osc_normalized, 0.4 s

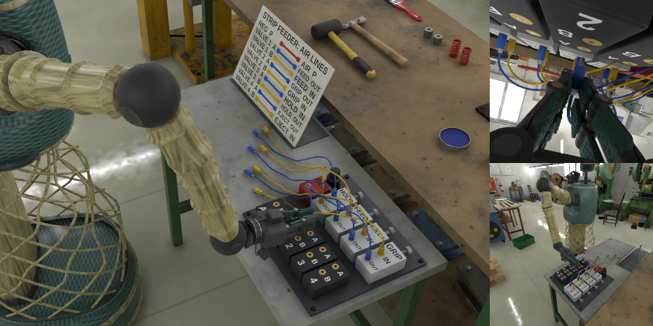R 766 -469 851, 93 30 -24, -31 95 0, 12. Base. Camera 431 -1490 2052, 12 72 -69, 99 -16 0

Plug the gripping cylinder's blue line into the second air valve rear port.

[0.043, 0.014, -0.061, 0.001, -0.001, -0.012, 1.00, 0.000, 0.000, 0.000]
